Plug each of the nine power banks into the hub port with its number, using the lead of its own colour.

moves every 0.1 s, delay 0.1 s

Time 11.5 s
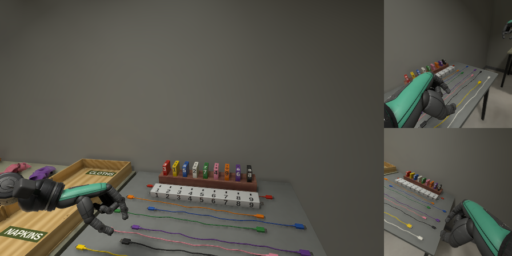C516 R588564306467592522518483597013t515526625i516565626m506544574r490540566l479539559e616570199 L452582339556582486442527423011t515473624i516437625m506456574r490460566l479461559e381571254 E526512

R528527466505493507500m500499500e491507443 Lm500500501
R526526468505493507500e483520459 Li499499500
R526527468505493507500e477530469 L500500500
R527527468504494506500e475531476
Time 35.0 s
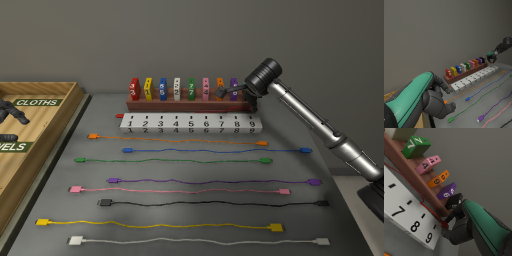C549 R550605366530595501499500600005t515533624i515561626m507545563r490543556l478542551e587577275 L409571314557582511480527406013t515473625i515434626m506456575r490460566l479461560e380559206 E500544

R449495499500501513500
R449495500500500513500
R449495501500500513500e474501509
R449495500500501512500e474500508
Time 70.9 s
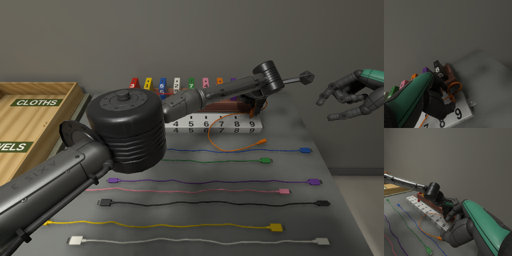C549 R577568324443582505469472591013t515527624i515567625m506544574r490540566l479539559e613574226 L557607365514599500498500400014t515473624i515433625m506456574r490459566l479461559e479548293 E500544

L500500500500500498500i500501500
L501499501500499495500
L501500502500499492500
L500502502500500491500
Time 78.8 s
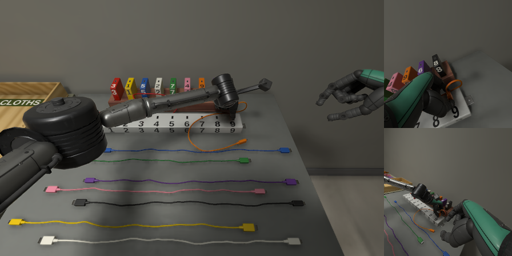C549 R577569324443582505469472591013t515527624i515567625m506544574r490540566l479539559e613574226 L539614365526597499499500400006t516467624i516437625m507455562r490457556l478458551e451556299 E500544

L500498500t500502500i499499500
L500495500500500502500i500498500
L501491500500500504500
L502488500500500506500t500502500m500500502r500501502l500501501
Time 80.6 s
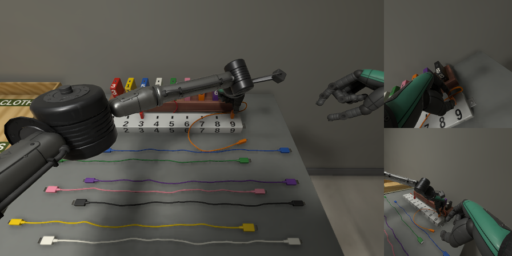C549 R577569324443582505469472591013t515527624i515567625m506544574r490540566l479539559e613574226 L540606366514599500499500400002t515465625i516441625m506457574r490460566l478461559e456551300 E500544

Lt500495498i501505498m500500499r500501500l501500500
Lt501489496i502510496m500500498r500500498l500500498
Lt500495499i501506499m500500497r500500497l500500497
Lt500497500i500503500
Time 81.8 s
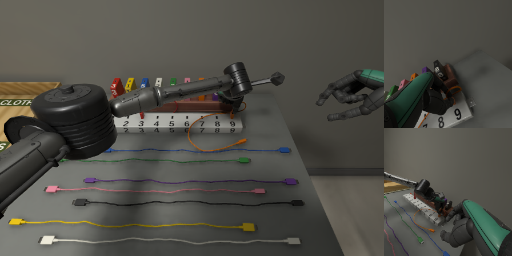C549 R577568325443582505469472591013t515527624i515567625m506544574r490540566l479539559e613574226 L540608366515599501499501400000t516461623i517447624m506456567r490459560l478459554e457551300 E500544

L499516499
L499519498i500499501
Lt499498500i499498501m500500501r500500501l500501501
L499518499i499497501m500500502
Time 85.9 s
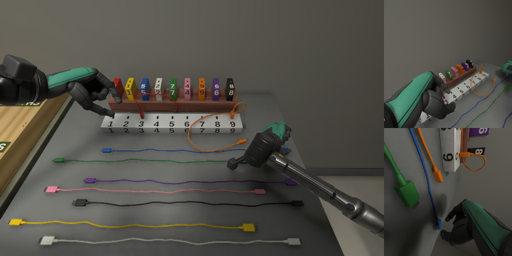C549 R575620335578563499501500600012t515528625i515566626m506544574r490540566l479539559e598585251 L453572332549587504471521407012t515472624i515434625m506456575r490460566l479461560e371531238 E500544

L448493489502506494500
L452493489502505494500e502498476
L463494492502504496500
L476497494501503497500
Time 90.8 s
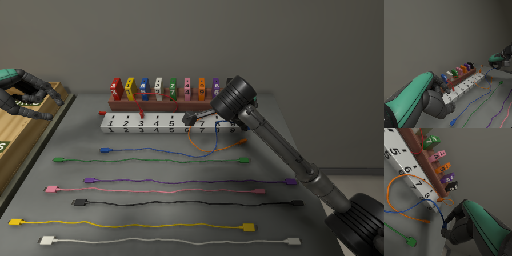C549 R533595339541591499502500600005t515533624i515561626m507545563r489543556l478541551e573589269 L424568327558581503466528410012t515472624i515434625m506456575r490460566l479461560e371527222 E500544

R450496504500500517500e470501507
R450496504500500518500e480495511
R450496504500500518500t501513496i502487496e490489516
R451498505500500518500t501515495i502485495e495486518
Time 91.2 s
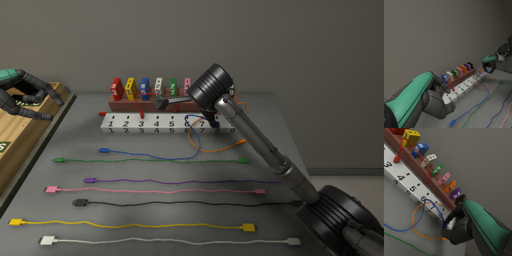C549 R514595341520598499502500600005t515533624i515561626m507545563r489543556l478541551e564589272 L424568327558581503466528410012t515472624i515434625m506456575r490460566l479461560e371527222 E500544

R453501509500500518500t502517494i503483494e497485518
R455505516500500518500t502519494i503481494e498484518
R460512524500500518500t502520493i504479492e499485516
R468518532500500517500t502521493i504478492e495490510
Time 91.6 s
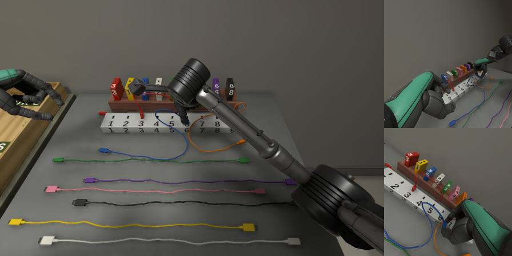C549 R491596348493600500501500600004t515534624i516561626m507545563r489543556l478541551e562581281 L424568327558581503466527410012t515472624i515434625m506456575r490460566l479461560e371527222 E500544

R476522537500501515500e490497504
R481522539501501513500e486499502
R488519534501500510500e488498502
R495513526501500506500e492496503
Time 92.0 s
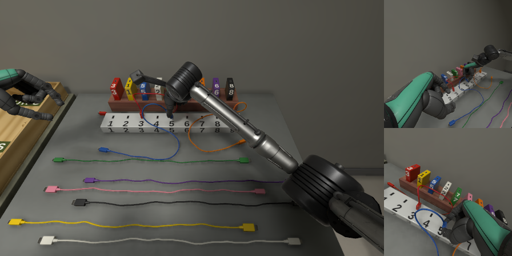C549 R482604361476597499502501600004t515534624i517561626m507545563r489543556l478541551e557580283 L424568327558581503466527410012t515472624i515434625m506456575r490460566l479461560e371527222 E500544

R500508516
R501504509
Rt503517494i502481493m500500499
R501500501501500501500t503511497i501487496
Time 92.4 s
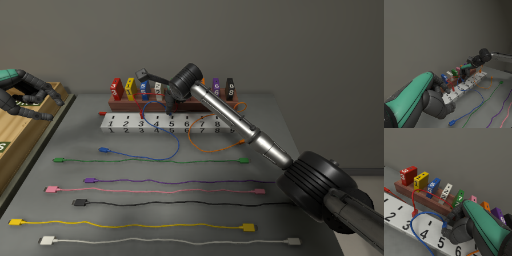C549 R481607367473596500502501600004t515534624i517561626m507545563r489543556l478541551e555578284 L424568327558581503466528410012t515472624i515434625m506456575r490460566l479461560e371527222 E500544

Rt502510497i500489496
Rt502510497
hold
Ri502489497
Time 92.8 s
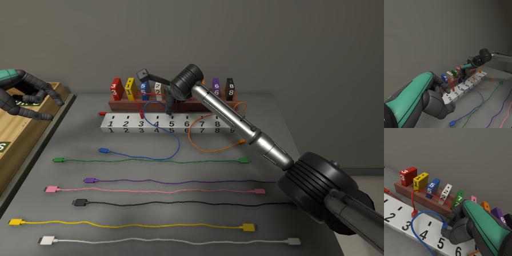C549 R481607368472596500502500600005t516533625i515561626m507545562r489543556l478541551e555579284 L424568327558581503466528410012t515472624i515434625m506456575r490460566l479461560e371527222 E500544

hold
R500501500501501499500
R500502499502502499500
R500504499503502500500
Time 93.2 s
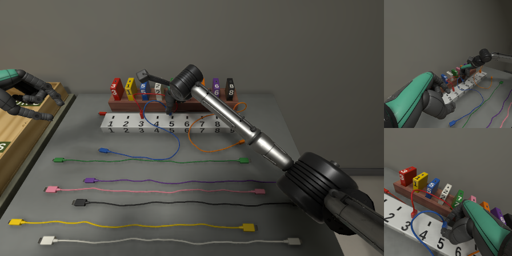C549 R481607368473596502502499600005t516533624i516561626m507545562r489543556l478541551e555579284 L424568327558581503466528410012t515472624i515434625m506456575r490460566l479461560e371527222 E500544

R501505499504502500500
R500505499
R500505499
R501504500
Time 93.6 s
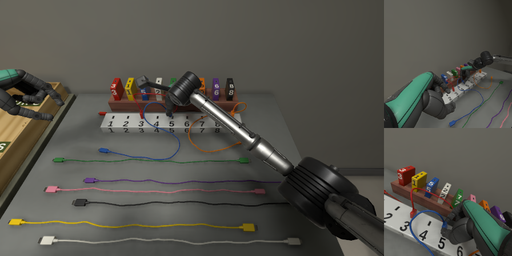C549 R481609367473596506505495600005t516533624i516561626m507545562r489543556l478541551e555581282 L424568327558581503466528410012t515472624i515434625m506456575r490460566l479461560e371527222 E500544

R502503500
R503501500500501500500
R505501500t500511497
R506501500t500513496i502486496
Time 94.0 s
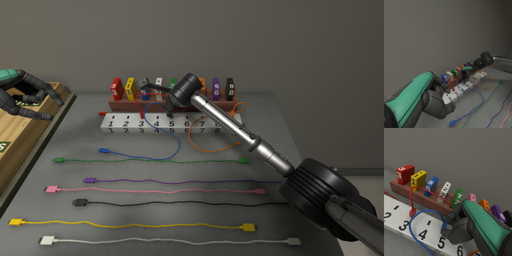C549 R482610368473596506505495600005t517533624i516561626m507545562r489543556l478541551e556581282 L424568327558581503466528410012t515472624i515434625m506456575r490460566l479461560e371527222 E500544

R506501500499501500500t500515495i502484495
R506501500t500517495i502482494
R506501500499501499500t500519494i503481493
R505502500499501499500t501520493i504479492
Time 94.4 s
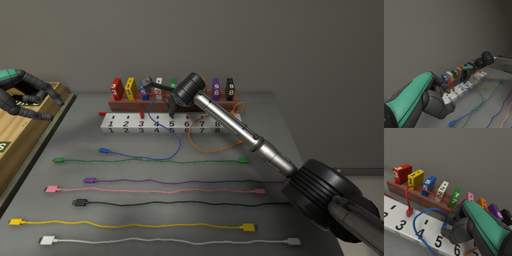C549 R484610368473596506507496600004t517534624i515561626m507545562r489543556l478541551e557581282 L424568327558581503466528410012t515472624i515434625m506456575r490460566l479461560e371527222 E500544

R503503500
Rt500520493
R501503500
hold
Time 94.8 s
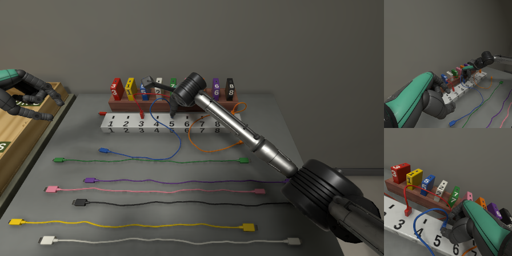C549 R485610368473596506507496600004t517534624i517561626m507545562r489543556l478541551e558581282 L424568327558581503466528410012t515472624i515434625m506456575r490460566l479461560e371527222 E500544

hold
R501503500
R501504500t502529488i504470486m500500501
R501506500t503535483i505464481
R501508500t503536482i506463480
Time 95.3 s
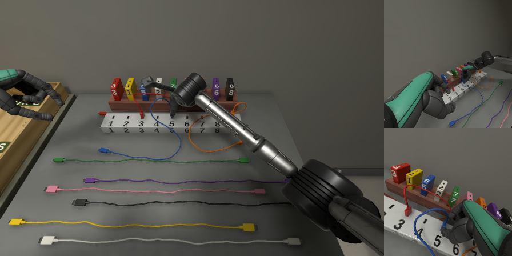C549 R485610368473596506507496600004t516534624i516560626m507545563r489543556l478541551e557581282 L424568327558581503466528410012t515472624i515434625m506456575r490460566l479461560e371527222 E500544

R501511500
R501514500
R501516500
R501516499
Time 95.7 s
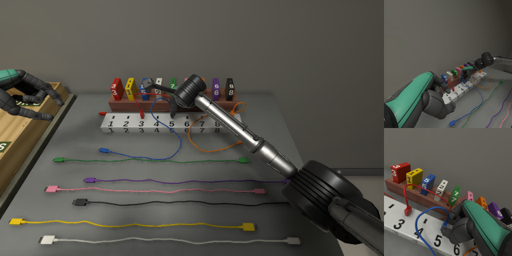C548 R485611368473596506507495600003t516535624i516561626m507545563r489543556l478541551e557582282 L424568327558581503466528410012t515472624i515434625m506456575r490460566l479461560e371527223 E500544

hold
hold
R501512500
hold
R501510500t501518493i503479492
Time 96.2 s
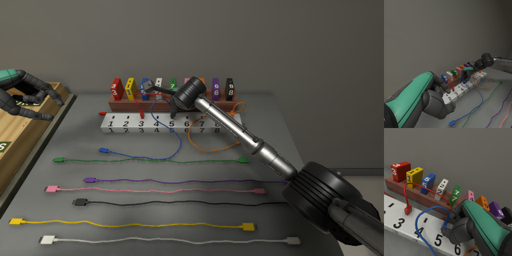C548 R485612368473596507507495600003t516535624i516561626m507545563r489543556l478541551e557582281 L424568327558581503466528410012t515472624i515434625m506456575r490460566l479461560e371527223 E500544

R501506500t500501500i500499500
R501503500t500499500i500501500
R500500500t500499500i500501500
R500493500t500499500i500501500
R502486499t500498500i500502500
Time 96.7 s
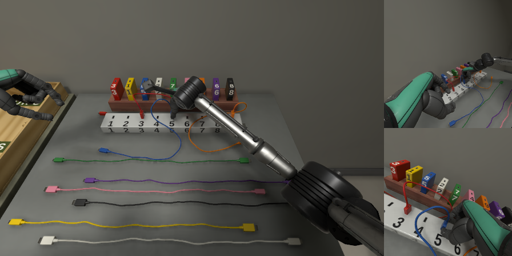C549 R485613367474596505507496600007t516532624i516563627m507545563r489543556l478541551e557582281 L424568327558581503466527410012t515472624i515434625m506456575r490460566l479461560e371527222 E500544

R505474499t499495500i499505499m500498503r500498503l500500501
R509462498t499496500m500499503r501497504l501498505e508490509
R513456493499500498500i499501499m499499507r500498506l501499504
R516458482499500494500r500500504
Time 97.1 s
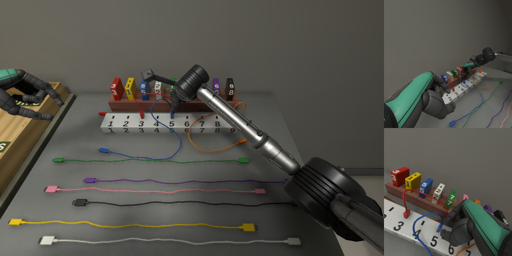C549 R488600367474596506507496600013t515528624i515568626m507544566r490540559l478540554e560579284 L424568327558581503466528410012t515472624i515434625m506456575r490460566l479461560e371527222 E500544

R519471471499499488500i500498500m500500503r500500503l501499503
R520489462499499484500m500500502r500500502
R521503460498499482500m500500502r500500502l501499503
R522510464498499481500r500500502l500500502
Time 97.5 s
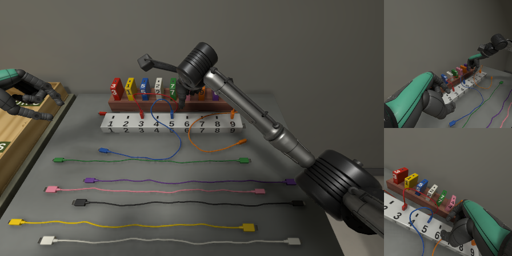C549 R496591354490599504506496600012t515528624i515566626m506543571r490540564l479539558e566578283 L424568327558581503466528410012t515472624i515434625m506456575r490460566l479461560e371527222 E500544

R525511470498499480500m500500502r500500502
R528513476498500480500m500500502e515497499
R529513480499500481500m500500502
R530513483499499481500
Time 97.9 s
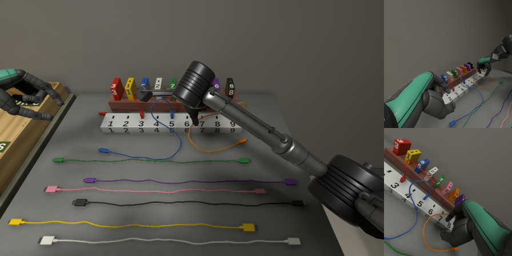C549 R506595343514599503505497600012t515528624i515566626m506543573r490540566l479539559e570578282 L424568327558581503466528410012t515472624i515434625m506456575r490460566l479461560e371527222 E500544

R531513484498499480500
R531513485498499480500
R530513485498500481500
R528513485499499483500e520478509
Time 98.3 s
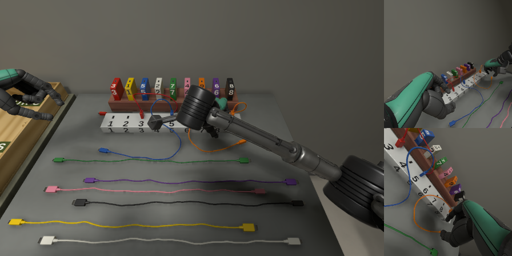C549 R519600336540592501503497600012t515528624i515566626m506543574r490540566l479539559e576577281 L424568327558581503466528410012t515472624i515434625m506456575r490460566l479461560e371527222 E500544

R528514486499499483500e525451524
R531516486499500482500e519440528
R532521487498501482500e507451521
R529530488498501482500e498474513
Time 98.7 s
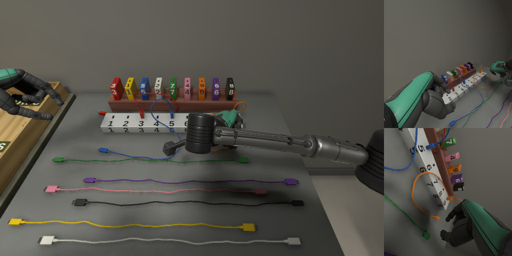C549 R533606329565576501501498600012t515528624i515566626m506543574r490540566l479539559e585557289 L424568327558581503466528410012t515472624i515434625m506456575r490460566l479461560e371527222 E500544

R522533490498500485500e492490508
R512528493499500490500e490498505
R505518497e492501503
R502510499500500498500
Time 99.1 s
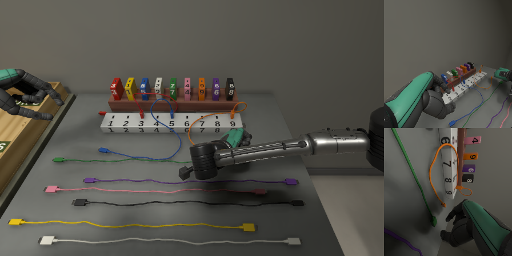C549 R542618326578563499502500600012t515528624i515566626m506543574r490540566l479539559e582555292 L424568327558581503466528410012t515472624i515434625m506456575r490460566l479461560e371527222 E500544

hold
hold
hold
hold
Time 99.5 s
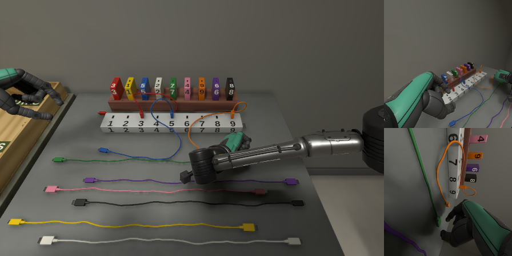C549 R542619326578562499501500600012t515528624i515566626m506543574r490540566l479539559e582555292 L424568327558581503466528410012t515472624i515434625m506456575r490460566l479461560e371527222 E500544

R499503500500500501500
R499507501
R499510502
R499510501
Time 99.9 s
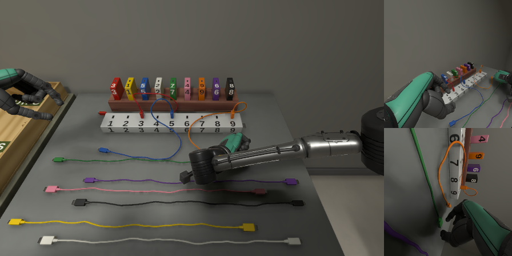C549 R541622326578563499501500600012t515528624i515566626m506543574r490540566l479539559e581556292 L424568327558581503466528410012t515472624i515434625m506456575r490460566l479461560e371527222 E500544

R499509500
R499507500
R500504500
hold
